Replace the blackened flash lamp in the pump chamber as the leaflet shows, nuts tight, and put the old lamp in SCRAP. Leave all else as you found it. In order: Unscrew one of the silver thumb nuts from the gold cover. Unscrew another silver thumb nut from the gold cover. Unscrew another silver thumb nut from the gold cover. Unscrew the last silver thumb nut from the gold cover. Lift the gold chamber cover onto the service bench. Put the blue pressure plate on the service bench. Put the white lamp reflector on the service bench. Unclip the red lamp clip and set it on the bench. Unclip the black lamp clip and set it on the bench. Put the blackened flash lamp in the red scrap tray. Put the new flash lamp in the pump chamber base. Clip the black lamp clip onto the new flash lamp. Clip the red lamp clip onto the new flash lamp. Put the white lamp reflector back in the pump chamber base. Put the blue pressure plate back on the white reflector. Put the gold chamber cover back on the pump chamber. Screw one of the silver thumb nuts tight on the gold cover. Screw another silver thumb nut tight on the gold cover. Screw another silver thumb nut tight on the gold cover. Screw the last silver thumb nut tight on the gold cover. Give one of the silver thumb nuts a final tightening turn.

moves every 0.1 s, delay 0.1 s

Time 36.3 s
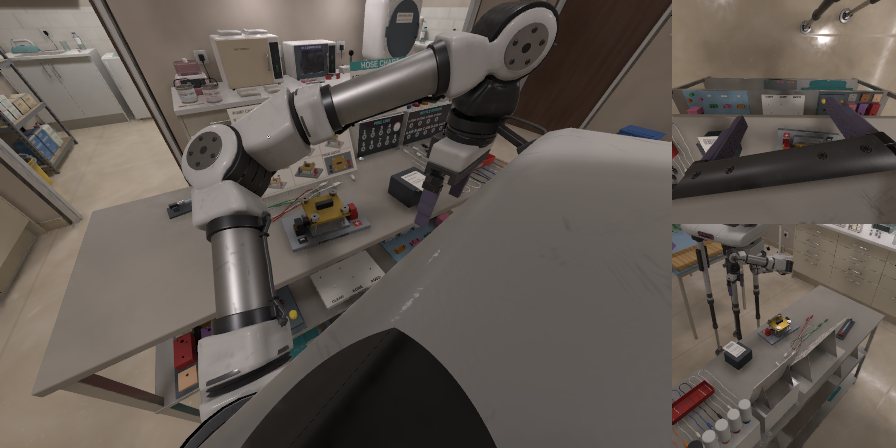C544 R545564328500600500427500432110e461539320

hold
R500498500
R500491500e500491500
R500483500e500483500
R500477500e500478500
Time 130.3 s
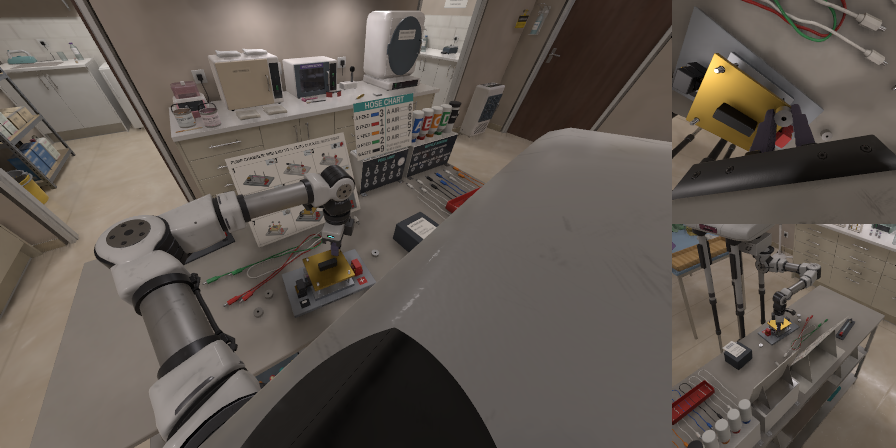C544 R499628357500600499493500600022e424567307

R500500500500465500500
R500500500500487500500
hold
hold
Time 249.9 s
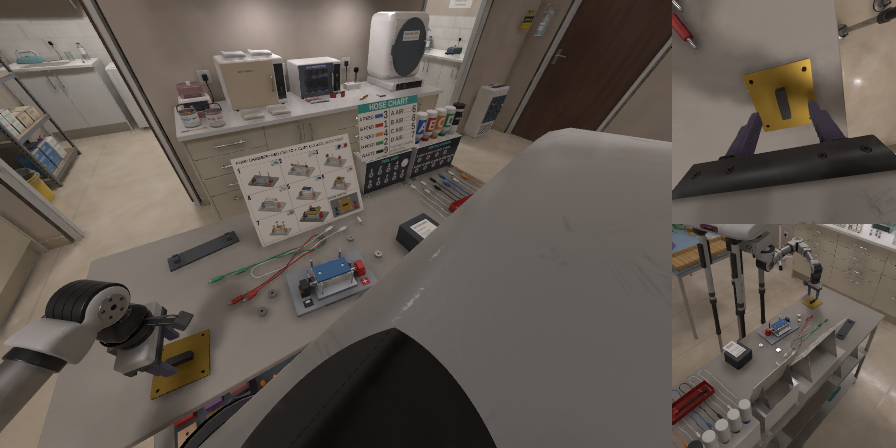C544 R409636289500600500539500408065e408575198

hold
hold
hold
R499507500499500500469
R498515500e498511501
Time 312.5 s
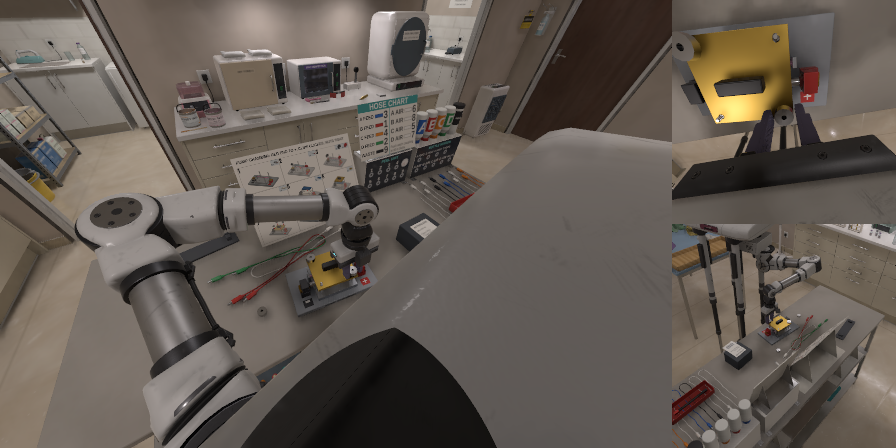C544 R510629337500600499586501551025e426557306

R500500500500513500500
R500500500500526500500e498507500
R500500500500541500500
R500500500500553500500
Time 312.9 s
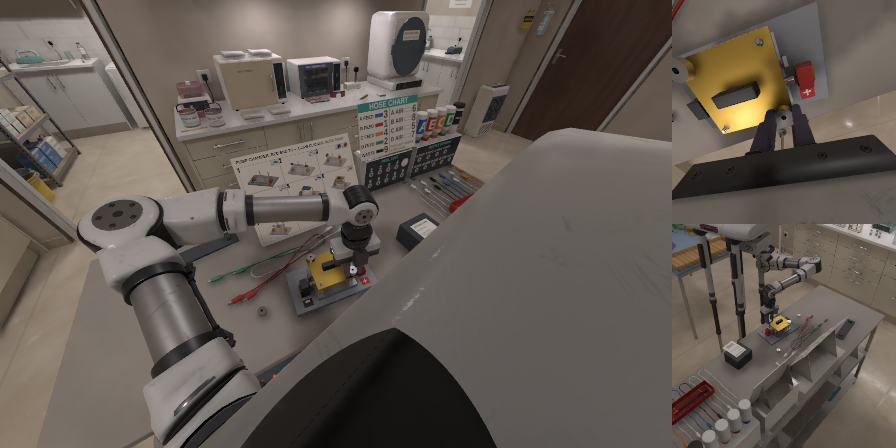C544 R510628337500600499599500516022e425559306

R500500500500558500500e499512502
R500500500500559500500
R500500500500560500500
R500500500500560500500
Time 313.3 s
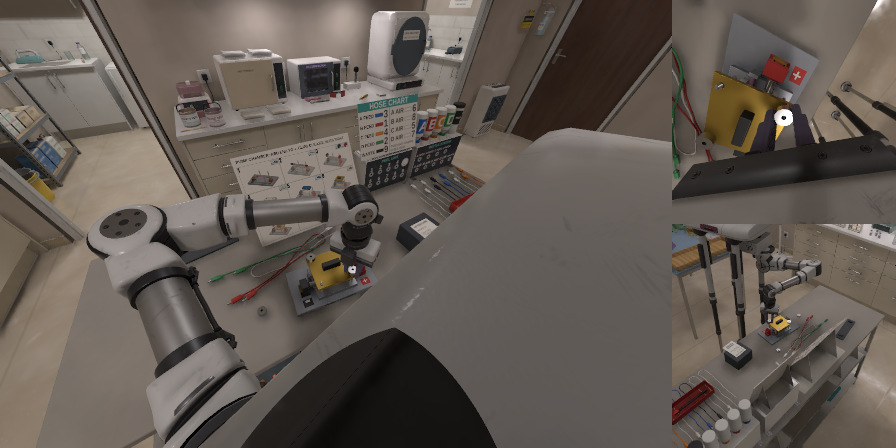C544 R510628337500600499575500434022e425563307

R500500500500560500500e499510501
R500500500500560500500
R500500500500560500500
R500500499500560500500
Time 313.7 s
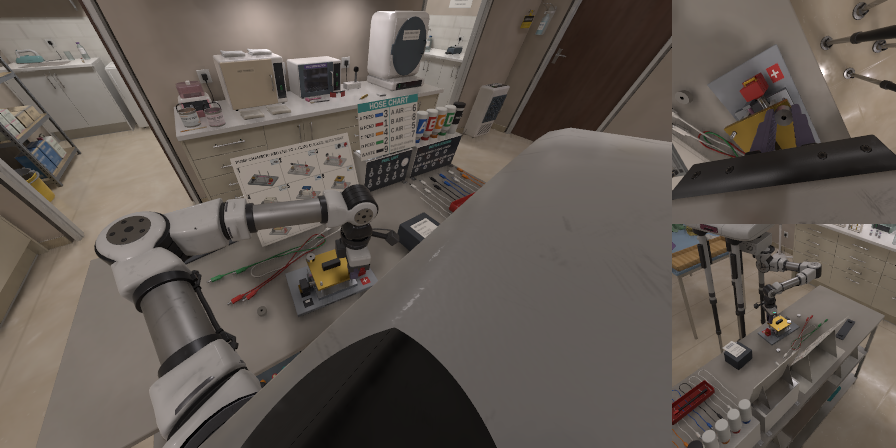C544 R509628337500600500495499400022e424567307

R500500499500560500500e500510501
R500500499500560500500
R500500499500559500500
R500500499500559500500
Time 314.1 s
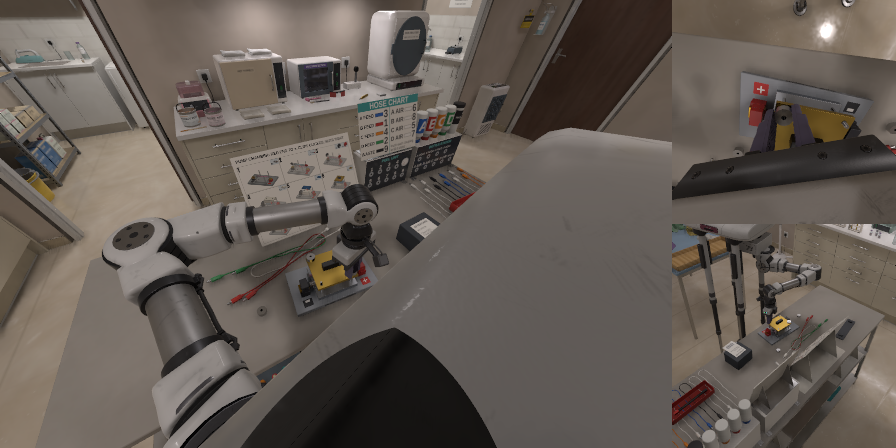C544 R509628337500600500419499441022e424570307

R500500499500560500500
R500500499500560500500e501507501
R500500499500560500500
R500500499500560500500
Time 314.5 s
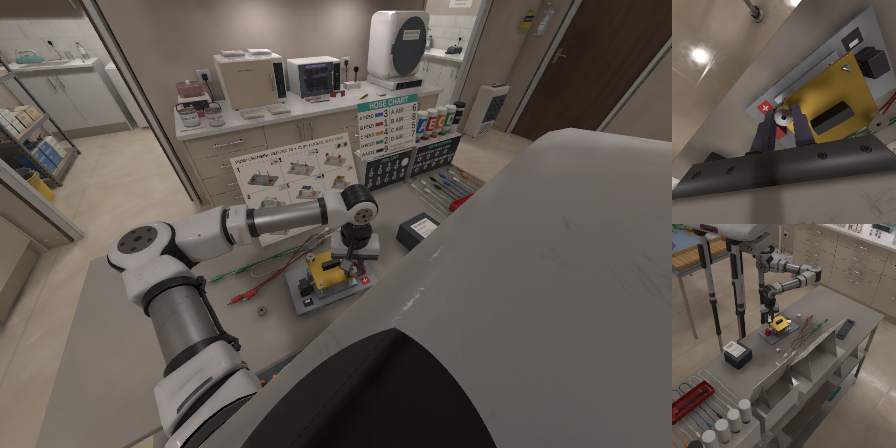C544 R510628337500600499407500537022e424573308

R500500499500560501500e500506501
R500500499500556501500
R500500499500535500500
R500500499500513500500
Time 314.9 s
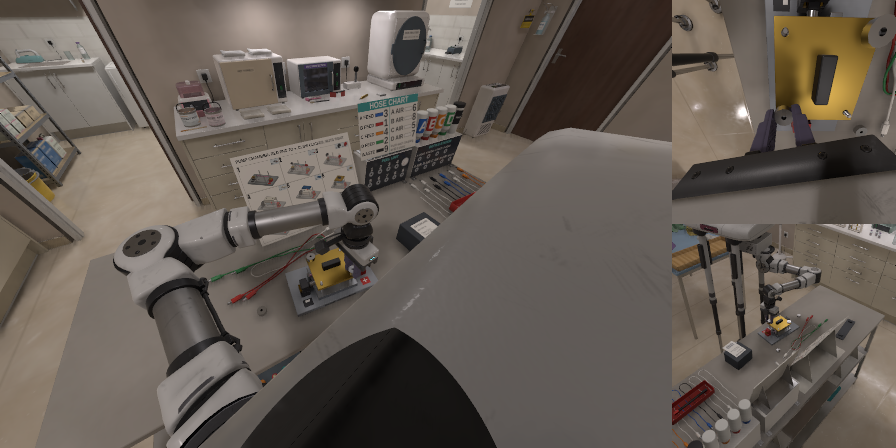C544 R510628337500600500447500585022e424575308

hold
hold
R500500499500499500510
R500500499500495500508
R500500499500478500500
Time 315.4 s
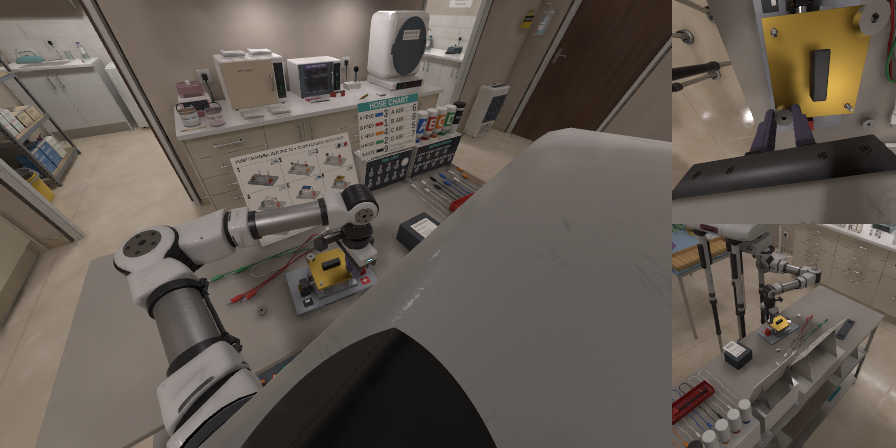C544 R510628337500600499447500585022e424575308

R500500499500460500500
R500500500500447500500
R500500500500442500500e500497500
R500499500500441500500
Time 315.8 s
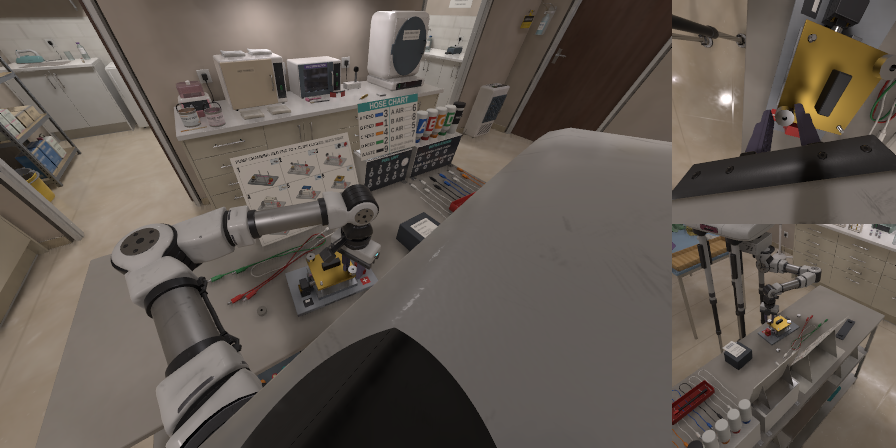C544 R510628337499600499408500539030e424573308

R500500500500440500500
R500500500500440500500
R500500500500440500500
R500500500500440500500
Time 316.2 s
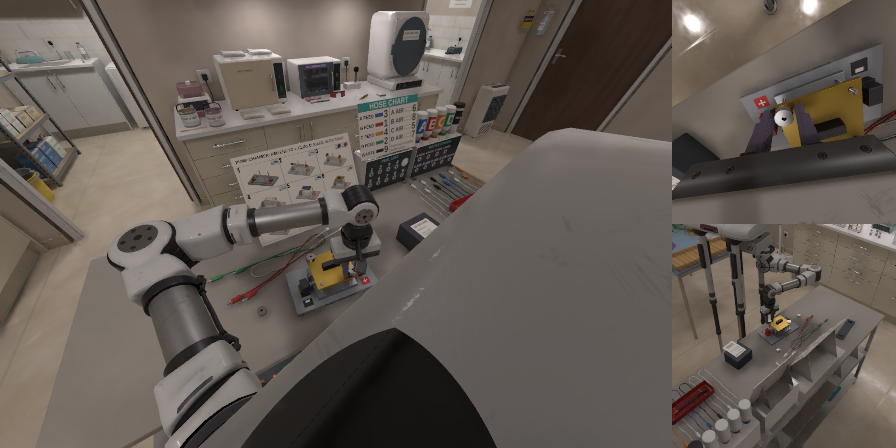C544 R510628337499600499412499453030e424570308

R500500500501441500500
R500500500501441500500
R500500500500440499500e498496498
R500500500500440499500
